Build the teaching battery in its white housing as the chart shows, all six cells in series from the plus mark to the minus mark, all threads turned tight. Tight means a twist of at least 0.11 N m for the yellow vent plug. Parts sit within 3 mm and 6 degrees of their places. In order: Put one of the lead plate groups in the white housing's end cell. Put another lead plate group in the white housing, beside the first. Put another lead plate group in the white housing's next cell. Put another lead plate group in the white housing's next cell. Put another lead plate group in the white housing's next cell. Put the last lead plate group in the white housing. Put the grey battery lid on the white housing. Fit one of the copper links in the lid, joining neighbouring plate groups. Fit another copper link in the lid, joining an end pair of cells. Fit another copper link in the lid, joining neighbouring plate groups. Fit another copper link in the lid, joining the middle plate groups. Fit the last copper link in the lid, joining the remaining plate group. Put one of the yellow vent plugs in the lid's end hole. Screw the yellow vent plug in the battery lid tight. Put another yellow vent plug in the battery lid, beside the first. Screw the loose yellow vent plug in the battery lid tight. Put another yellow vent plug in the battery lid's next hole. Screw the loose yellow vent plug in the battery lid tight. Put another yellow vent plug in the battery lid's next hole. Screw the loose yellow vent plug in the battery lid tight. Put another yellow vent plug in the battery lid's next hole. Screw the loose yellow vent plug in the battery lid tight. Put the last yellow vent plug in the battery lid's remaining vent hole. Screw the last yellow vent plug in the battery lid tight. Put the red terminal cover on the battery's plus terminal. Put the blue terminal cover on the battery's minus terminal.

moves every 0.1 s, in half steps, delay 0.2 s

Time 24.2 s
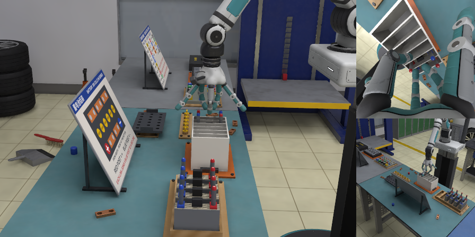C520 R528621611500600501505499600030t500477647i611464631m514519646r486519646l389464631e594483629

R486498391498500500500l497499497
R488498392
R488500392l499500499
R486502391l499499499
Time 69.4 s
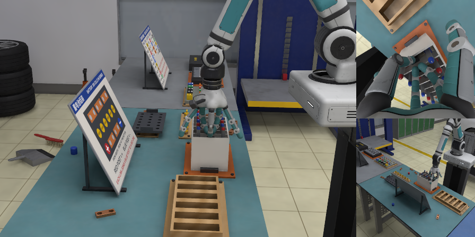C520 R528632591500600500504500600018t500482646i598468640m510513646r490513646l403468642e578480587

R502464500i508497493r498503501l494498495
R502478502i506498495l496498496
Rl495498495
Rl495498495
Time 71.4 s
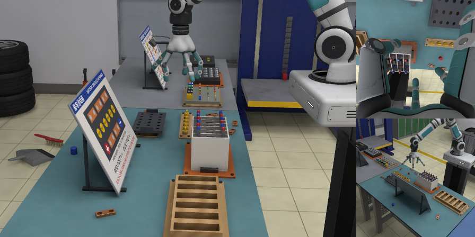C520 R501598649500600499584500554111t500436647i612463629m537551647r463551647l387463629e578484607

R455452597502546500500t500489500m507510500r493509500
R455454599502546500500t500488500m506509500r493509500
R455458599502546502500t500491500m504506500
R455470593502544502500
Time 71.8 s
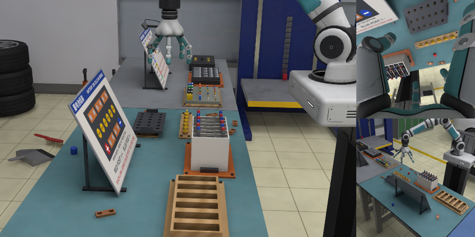C520 R490588671501600500598499522140t500422647i612463629m546563647r454563647l387463629e570493617

R462520567500532500500t500499500
R471576537500518500500t500501500
R480606515502508502500
R486612504
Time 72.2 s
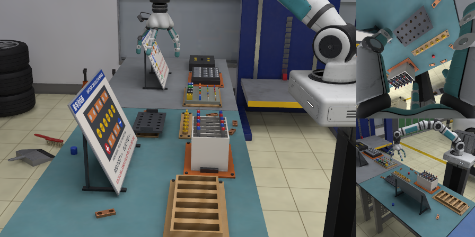C520 R482592686501600499600499497148t500417647i612463629m548566647r452566647l387463629e561508627

R488614498
R486616498
R486616498
R488614498
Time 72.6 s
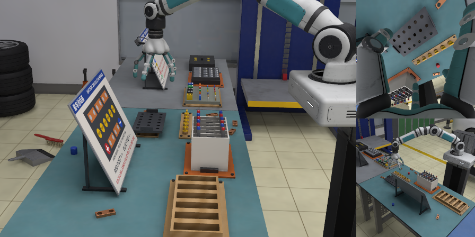C520 R478618687500600499600500496148t500418647i612463629m548566647r452566647l387463629e555520631

R488608498
R490600498
R492578498
R494554498
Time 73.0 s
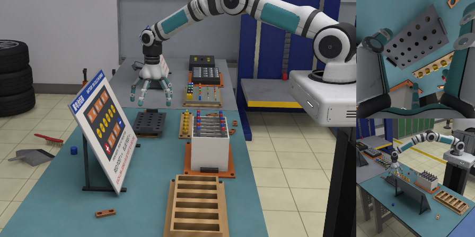C520 R475642687500600500600500496148t500418647i612463629m548566647r452566647l387463629e550535634

R498526498
hold
hold
hold
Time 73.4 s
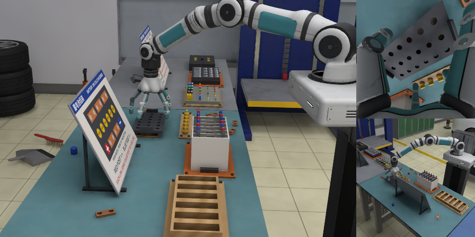C520 R474650687500600500600500496148t500418647i612463629m548566647r452566647l387463629e549541634

hold
hold
R502496496
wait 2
R502496498
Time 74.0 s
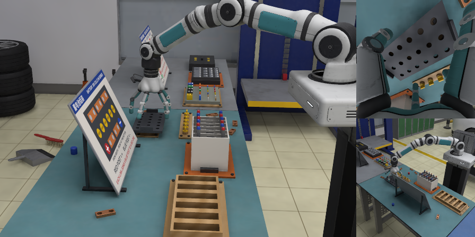C520 R474650687500600500600500496148t500418647i612463629m548566647r452566647l387463629e549541634

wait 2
R502520498
R502544498
R502550498
R502538498
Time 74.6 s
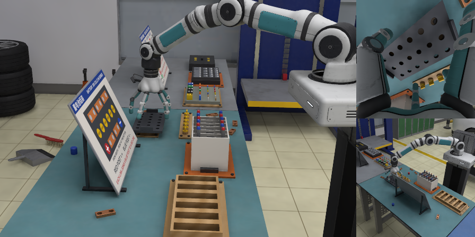C520 R474653687500600500600500496148t500418647i612463629m548566647r452566647l387463629e548544634

R502518498
R504506496l499500500
Rl501500501
Rl501501502
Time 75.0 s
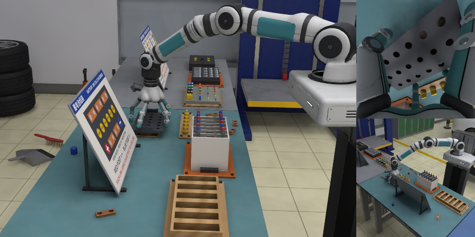C520 R474660687500600500600500496148t500418647i613463629m548566647r452566647l387463628e548548635

Rt500502500m499499500
Rt500505500m497496500r503497500
Rt500508500m495494500r505494500l501500501
Rt500510500m494492500r506492500
Rt500508500m501501500r499502500
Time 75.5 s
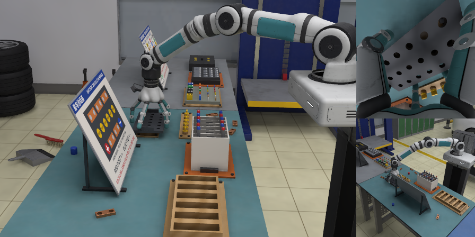C520 R474660686500600500600500496140t500423647i613463629m546563647r454563647l386463628e548548635

Rt500504500l501501501
Rt500504501i498502503m494490501r506491501l502502502
Rt500515501i494502505m485478501r513480501l504502504
Rt500525500m480472500r518474500l506502505
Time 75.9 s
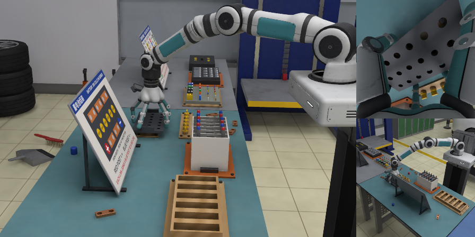C520 R474660686500600500600500496136t500429647i613463629m545564647r454564647l388463629e548548635

Rt500526499i491504508m483474500r516477500
R502494498t500528498i493504507m483473499r517476500
R502470500i495504504m484472499l505504505
R504440500l505504505
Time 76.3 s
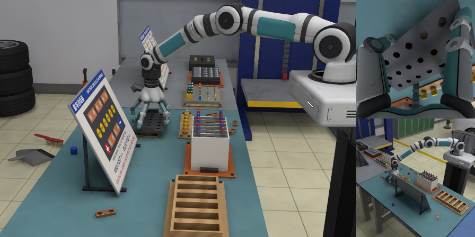C520 R474660686500600500600500496130t500429647i604464637m542561647r457561647l390462631e548548635

R508410498i495504504
R512394496
R512388498
R514390498i494505504r515475500l506503505
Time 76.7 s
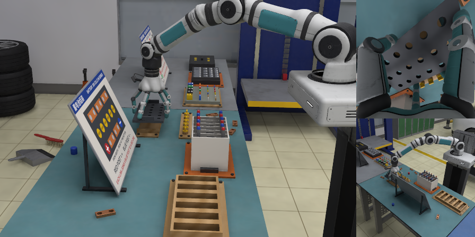C520 R475643686499600500600501496130t500429647i603464637m543561647r458561647l390463632e550534633

R514392498
R514392498i494505504m485471499
R514392496
R516392497i494505504l505504505
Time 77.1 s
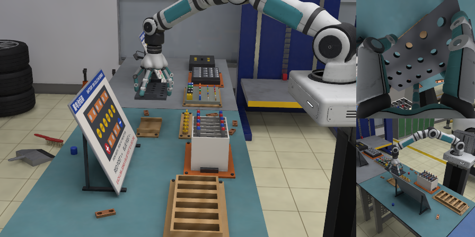C520 R478620687499600500600501496130t500429647i600465638m543561647r458561647l392463632e555519631

R516392499
R514392498
R516392495
R522402485
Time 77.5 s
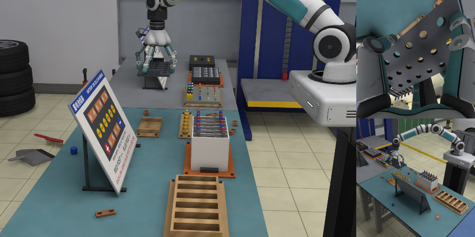C520 R481597686500600500600500496130t500429647i599465639m543561647r458561647l392463633e561509627

R537446457
R550496432i494505504m486471499r514474500
R555528420
R555538418
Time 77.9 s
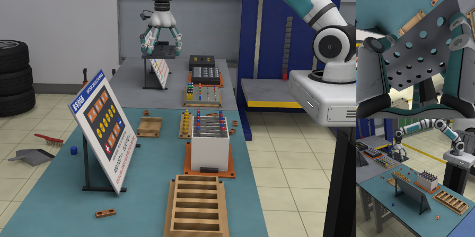C520 R488586678500600500600500496130t500429647i599465639m543561647r458561647l392463633e569496620

R553544418
R553544420
R553544420
R555542422
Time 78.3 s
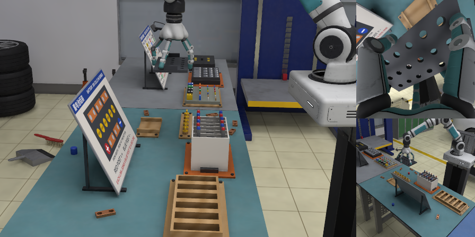C520 R499596660500600500600500496130t500429647i598465639m544560647r458561647l392463633e576486611

R555544422m486470499r512474500l505504505
R555544422
R553544420
R553544420t501528498l508505506
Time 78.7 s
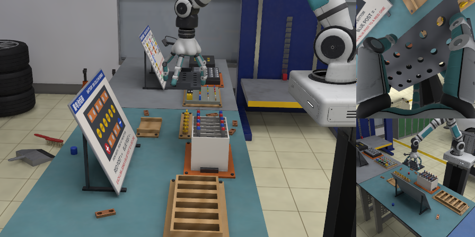C520 R511606643500600500600500496130t500429647i598465639m544560647r458561647l393463634e582481604

R553544422
R553544422
R552542424
R550540428
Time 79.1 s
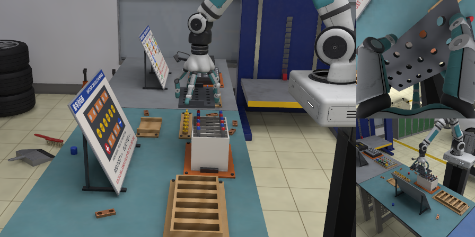C520 R522617625500600500600500496130t500429647i598465639m544560647r458561647l398464638e585478599

R540532441
R529522459t501529498i494505504r511474500
R517510479
hold
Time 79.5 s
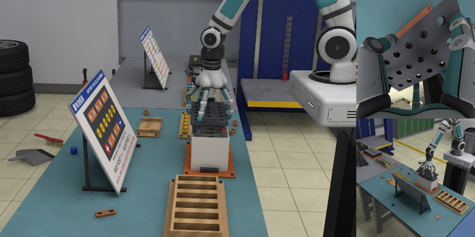C520 R531624612500600501600500496130t500429647i598465639m544560647r458561647l399464638e585478595

hold
Rt501529498r510474500
hold
hold
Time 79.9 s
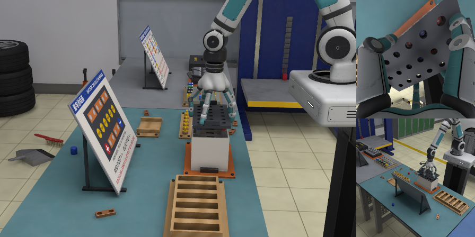C520 R531625612500600500600500496130t500429647i598465639m544560647r458561647l399464638e585478595

R502498502
hold
R502498502t501529498r509474500
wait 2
R502508500
R500520498500502500500
R500524500
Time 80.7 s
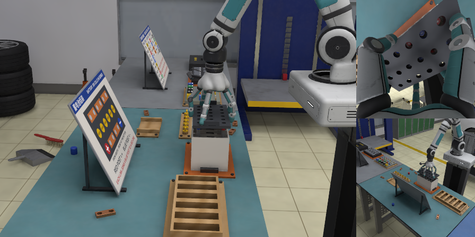C520 R531626612500600500600500496130t500429647i598465639m544560647r458561647l399464638e584478595

R502524500
R502524500t501529498r508474500
R502524500
R502514502
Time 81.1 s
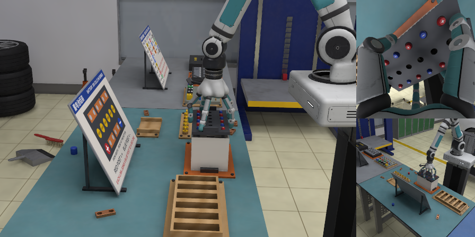C520 R531632611500600500600500495130t500429647i598465639m544560647r458561647l399464638e579481597

hold
R502502500t501530498r507474500
Rt501530498
R502502500t501522500i496503503m488478501r506481501l499502500
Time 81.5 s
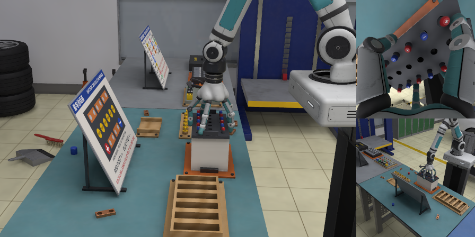C520 R531634612499600500600501495130t500429647i598465639m544560647r458561647l399464638e578482597

Rt500508501i499501501m496492501r502493501l500501500
R502500500t500499500i500501500m501500500r500501500l500500501
Ri500501500m500501500
Rm500501500r499500500l501501501
Rt500499500r499500500l496499497
Rt500497500m502501500r497502500l501501501
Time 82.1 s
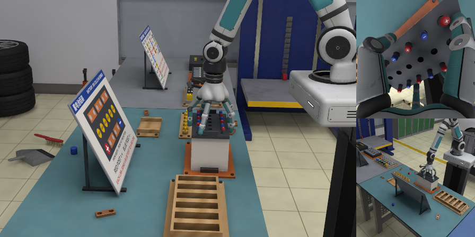C520 R531634611499600500600501495135t500427647i599465639m545562647r458563647l398463637e578482597

Rt500491499i505500498m504505500r494505500l498501499
R504498504498498498500t500493499i509500494m504505500r494505500l494501496
R509488522498486498500i508501495m502502500r497502500l494502496
R517474543498472500500i511501493m499499500r500499500l488501490
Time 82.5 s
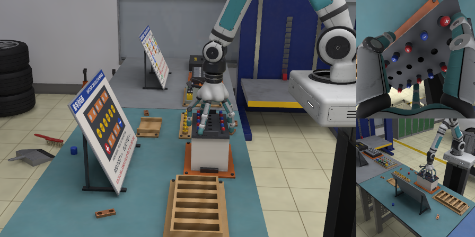C520 R531633611500600500600500495146t500421647i599465639m548566647r453567647l397463637e578482597

R528456565498456500500i511500492r501497500l489502491
R534444577500444500500i507498494l493501495
R529442581502444500500t500501500i503498497l496498496
R526446575502448498500l500498499
